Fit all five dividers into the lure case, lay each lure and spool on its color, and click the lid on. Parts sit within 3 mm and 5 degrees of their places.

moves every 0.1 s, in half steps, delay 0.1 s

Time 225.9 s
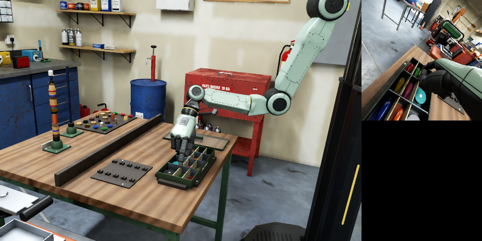C519 R509630512498600497461496408000t542593613i537632646m507548577r486545571e603574547

R498540489
R501532502
R499518503
R498508501
Ri501501499
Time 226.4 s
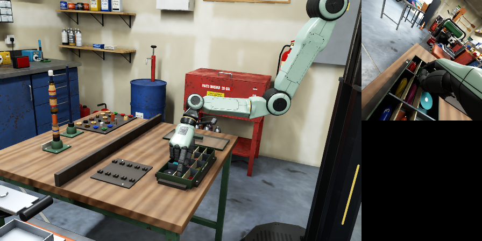C519 R509636511498600496461495408000t542593613i537632645m507548577r486545571e603574547

R501504502
R503504505500498500500i500500499
R501502506500496500500i500498500
R501502506502496499500
R499502503502496499500i500497501
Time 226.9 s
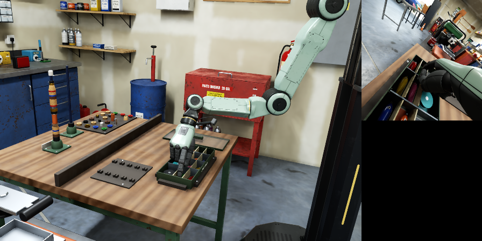C519 R509637512498600495463495407000t542593613i537633644m507548577r486545571e603574547

R499502498502496499500i499497501
R497502495
R497502495500496500500i499497502
Ri499496502
Ri500497502
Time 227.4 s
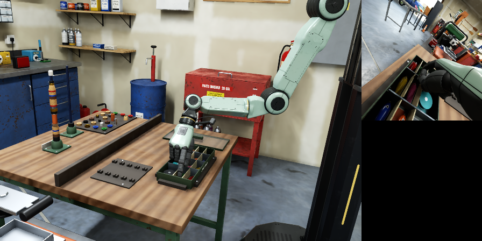C519 R509637511498600495466494406000t542593613i536631645m507548577r486545571e601574547

R500498500i500498501
R500492500i501499501
R500472500
R503454505i500501499
R516456537502504499500i500502499
